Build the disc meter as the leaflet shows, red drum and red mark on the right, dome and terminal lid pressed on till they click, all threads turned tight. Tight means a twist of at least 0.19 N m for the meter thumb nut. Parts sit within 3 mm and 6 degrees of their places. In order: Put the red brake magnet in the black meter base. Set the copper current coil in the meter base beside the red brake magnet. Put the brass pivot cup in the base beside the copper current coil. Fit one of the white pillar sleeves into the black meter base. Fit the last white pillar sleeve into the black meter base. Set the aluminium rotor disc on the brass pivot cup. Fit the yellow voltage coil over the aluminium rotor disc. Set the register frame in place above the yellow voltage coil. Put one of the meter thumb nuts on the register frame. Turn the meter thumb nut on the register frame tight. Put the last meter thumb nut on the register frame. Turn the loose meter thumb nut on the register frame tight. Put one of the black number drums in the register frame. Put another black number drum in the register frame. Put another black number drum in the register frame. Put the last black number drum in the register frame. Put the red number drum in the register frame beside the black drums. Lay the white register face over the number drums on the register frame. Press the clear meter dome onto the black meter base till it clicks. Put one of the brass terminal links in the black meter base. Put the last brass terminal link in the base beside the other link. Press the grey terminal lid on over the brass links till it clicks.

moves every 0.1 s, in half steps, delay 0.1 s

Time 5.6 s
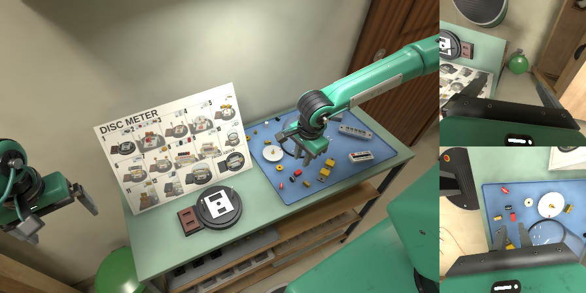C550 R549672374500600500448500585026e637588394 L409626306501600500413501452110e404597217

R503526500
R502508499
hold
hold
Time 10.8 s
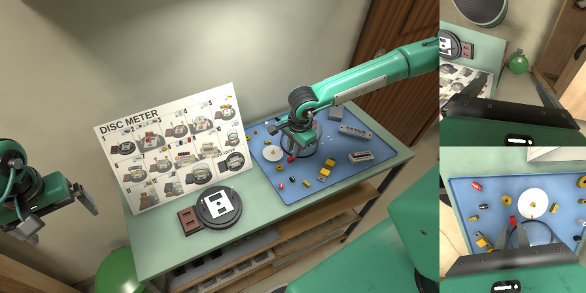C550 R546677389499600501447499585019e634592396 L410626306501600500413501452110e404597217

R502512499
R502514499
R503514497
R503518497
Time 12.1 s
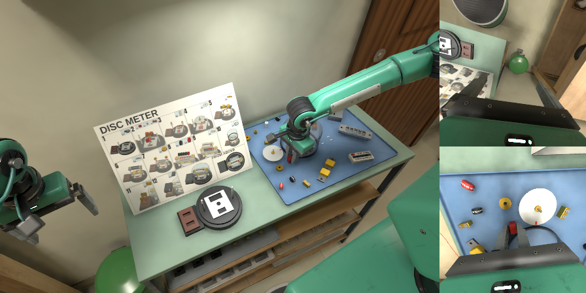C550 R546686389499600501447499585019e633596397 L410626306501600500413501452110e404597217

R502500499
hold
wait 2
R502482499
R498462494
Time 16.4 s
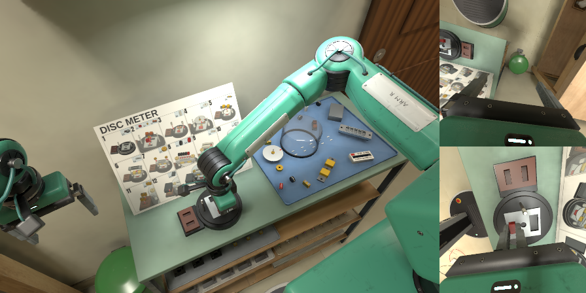C550 R486680340499600500458500591013e561592385 L410626306502600500413501452110e404597217

hold
R504500499500500500510
R504500499500500500505
hold
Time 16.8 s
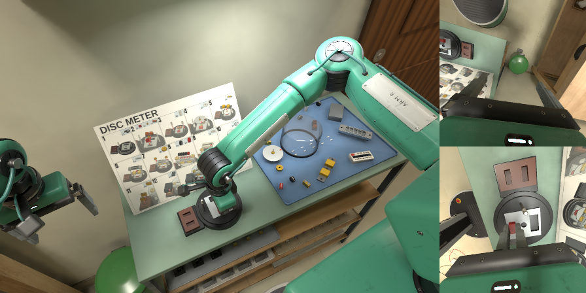C550 R486681340499600500458500591021e561592385 L410626306502600500413501452110e404597217

hold
R502494499
R503476500
R504454502
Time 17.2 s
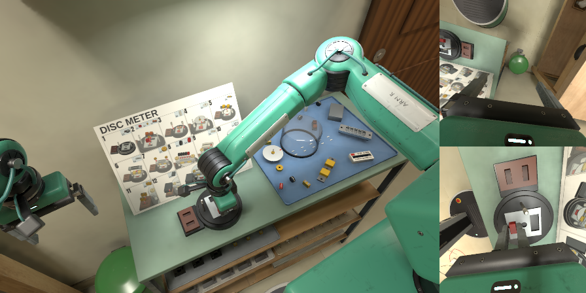C550 R486680340499600500458500591018e561592385 L410626306502600500413501452110e404597217

R513428512500496500500
R528414526500492500512
R549426547500486500500e569460522
R568452563500480500500e585474527
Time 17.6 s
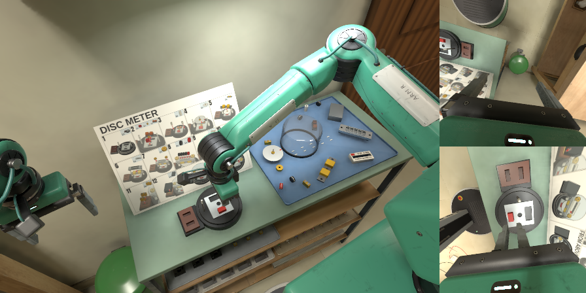C550 R489667343499600500456500590019e567585387 L409626306502600500413501452110e404597217

R577474573499478498500
R581490578499476498500
R581498578500476500500
R583498577502476499500
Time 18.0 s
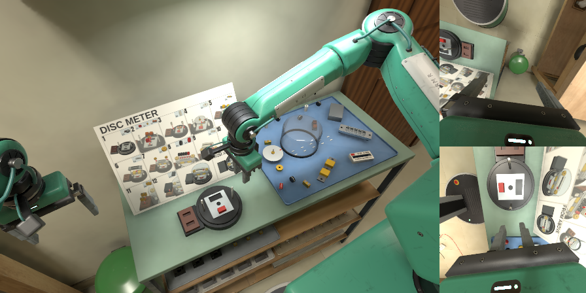C550 R504660358499600499442500581030e588582393 L410626306502600500412501452110e404597217

R583498577502476499500e597508514
R581498578500476500500e597508508
R580498576500476500500
R583498577502476499500
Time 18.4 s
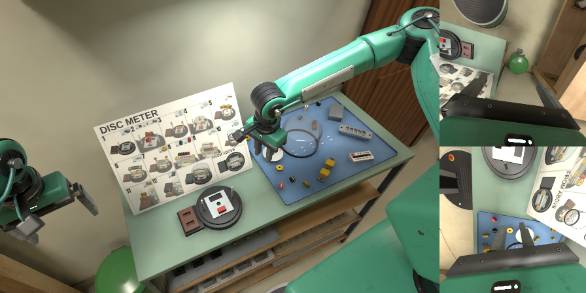C550 R521660375499600500428499570030e610584397 L410626306502600500413501452110e404597217

R583498577502476499500
R581498578500476500500
R581498578500476500500e580512486
R581498578502476499500
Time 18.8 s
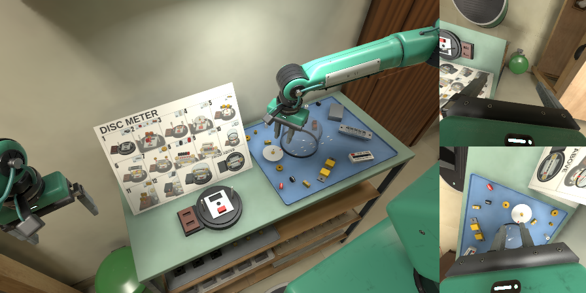C550 R538660392499600500417499556030e631588396 L410626306502600500413501452110e404597217

R580496576502476499500
R580498576500476500500
R581498578500476500500
R581498578500476500500e551510479
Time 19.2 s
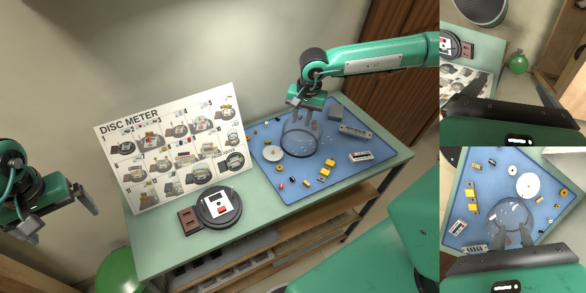C550 R555660409499600500408499540030e647592392 L410626306502600500413501452110e404597217

R578500578502476499500
R573510572502478499500
R553546549500484500500
R529580525500492500500
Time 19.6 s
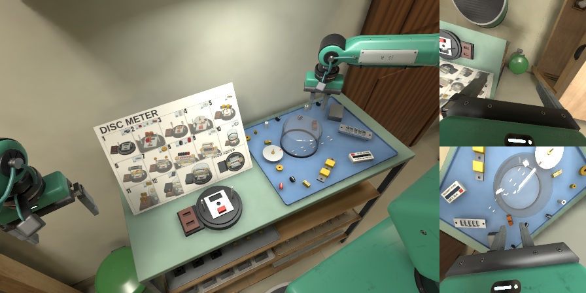C550 R572660426499600500403499523030e657595387 L410626306501600500413501452110e404597217

R509578508
R501556502e488512508
R500528497
hold
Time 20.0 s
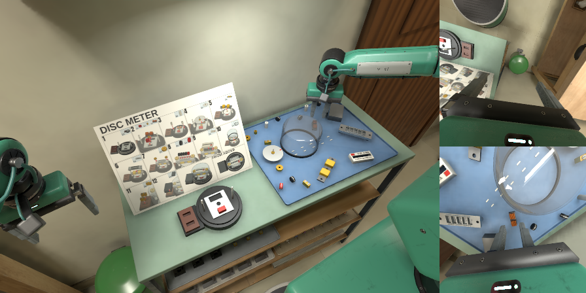C550 R576676429499600500402499520030e658600388 L410626307501600500413501452110e404597217

hold
hold
R500504497
R500512497
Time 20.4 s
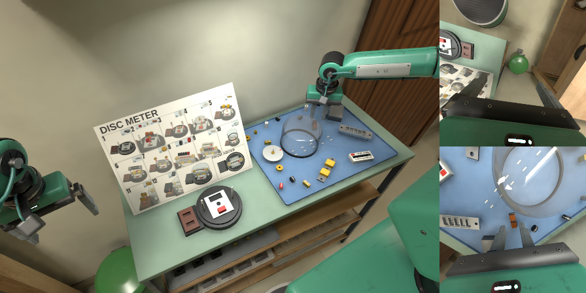C550 R576677429499600500402499520030e657600388 L410626306501600500413501452110e404597217

R502514499
R502514499
R502516499
R502520499
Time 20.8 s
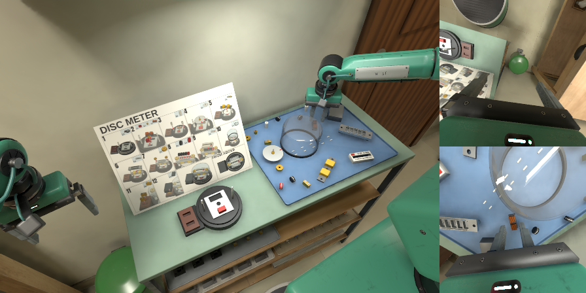C550 R575680429499600500402499520030e657601388 L410626306501600500413501452110e404597217

R502520499
R502520499
R502514499
R502506499
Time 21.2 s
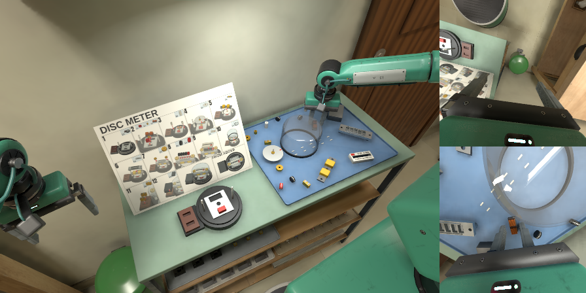C550 R575684429499600500402499520030e656603389 L410626306501600500413501452110e404597217

hold
R502500499500498500470
hold
hold
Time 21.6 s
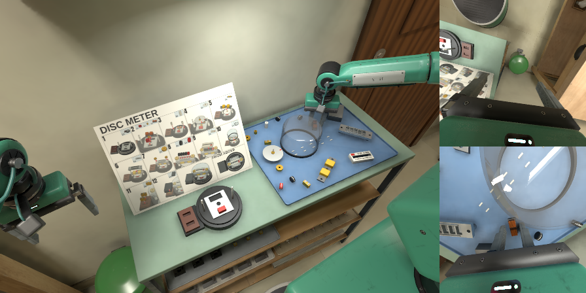C550 R575686429499600500402499519026e656603389 L410626306501600500413501452110e404597217

hold
hold
hold
R502478499
R502452499
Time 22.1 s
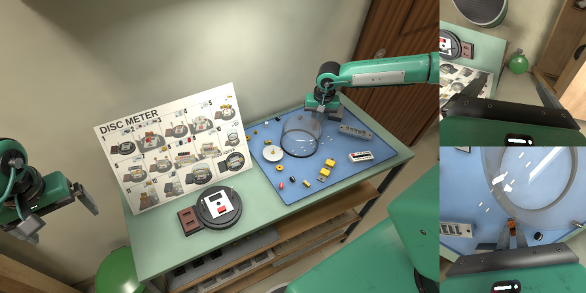C550 R576685429499600500402499519013e656603389 L410626306501600500413501452110e404597217

R502422499
R497402497500502500500
R485400486500504500500e493460498
R468414472500508500500
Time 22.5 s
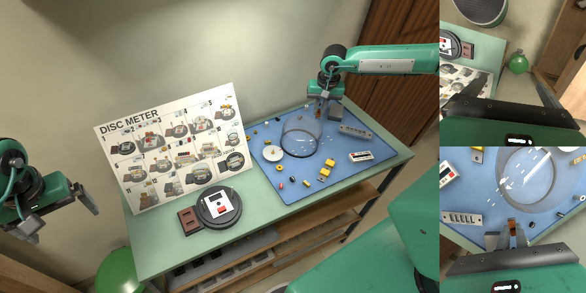C550 R575668429499600500402499520013e658599387 L410626306501600500413501452110e404597217

R445448452502516499500
R425480435500522500500
R417498429500524500500
R414500429500526500500e432482525
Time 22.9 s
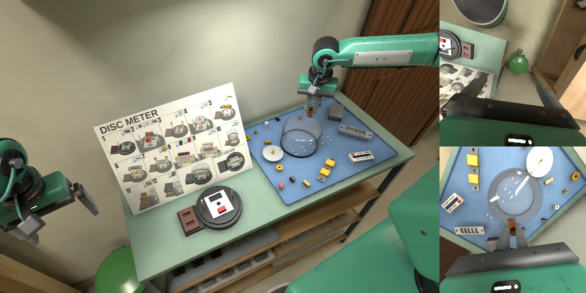C550 R562659418499600501405499532013e653593389 L410626306501600500413501452110e404597217

R416500427500524500500e427480523
R416498427498524501500e421482521
R419498428498524501500
R417498429500524500500
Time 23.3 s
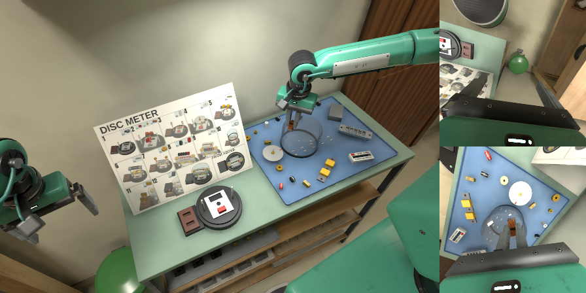C550 R543659403500600500413500549013e637589394 L410626306501600500413501452110e404597217

R417498429500526500500
R417498429500526503500e409486508
R417498429500524503500e406482502
R417496429500524500500
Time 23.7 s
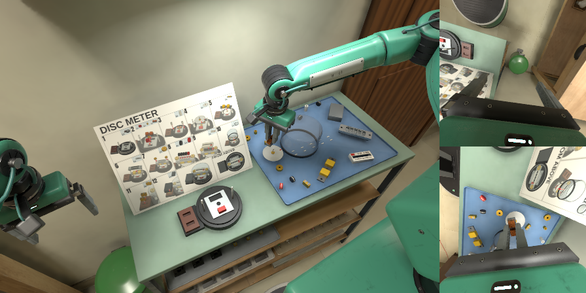C550 R525659387500600500424499564013e619586397 L410626306501600500413501452110e404597217

R417498429500524500500
R417498429500524503500
R417498429500524503500
R417498429501526502500e398494477
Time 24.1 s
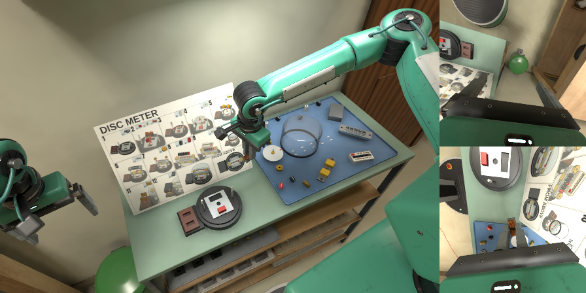C550 R506659372499600500436500577013e597584396 L409626306501600500413501452110e404597217

R417500429500524500500e398496472
R418504431498524501500e403500468
R432520440500520503500
R449538454501516502500
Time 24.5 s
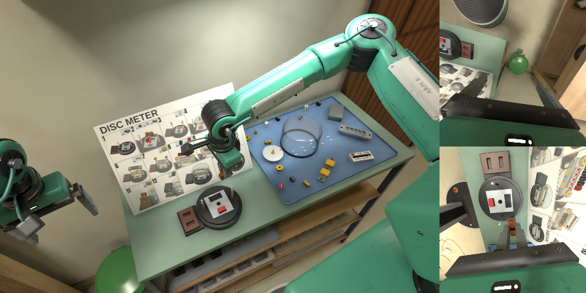C550 R488661357500600500452500587013e576583390 L409626306502600500413501452110e404597217

R467552471501510502500
R481558482498506501500
R492554491
R499544496
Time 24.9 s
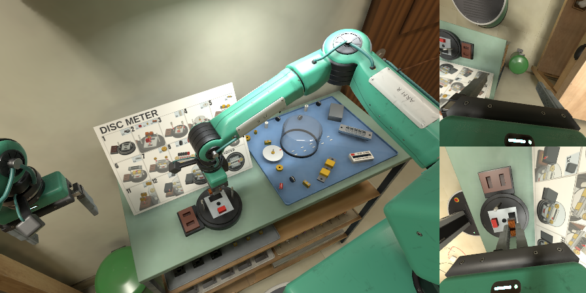C550 R481672351499600499458500591013e564588386 L410626306501600500413501452110e404597217

R502524499501500502500
R504506499
R504498499
hold
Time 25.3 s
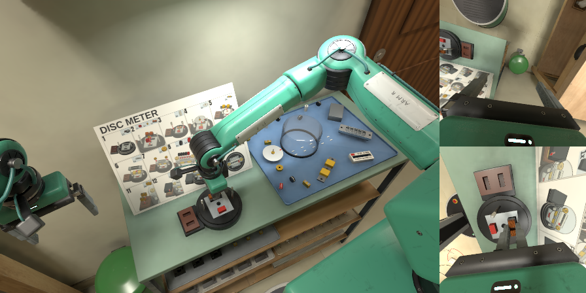C550 R481677351499600500458500591013e563592386 L410626306502600500413501452110e404597217

hold
R503502500500502500500
R504504502
R504506502
R503504500
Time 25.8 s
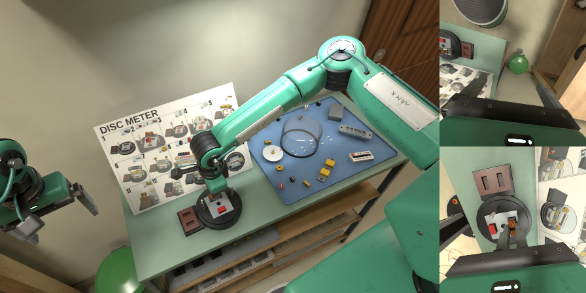C550 R481678351499600500459500591013e563592386 L410626306502600500413501452110e404597217

R502504499
R502506499
R503506500
R503506500
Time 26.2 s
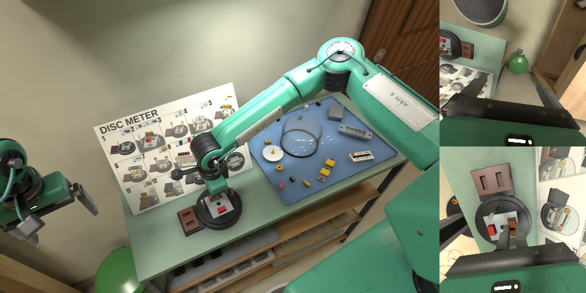C550 R481679351499600500459500591013e562593386 L410626306502600500413501452110e404597217

hold
hold
R502500499500500500510
R502500499500500500506
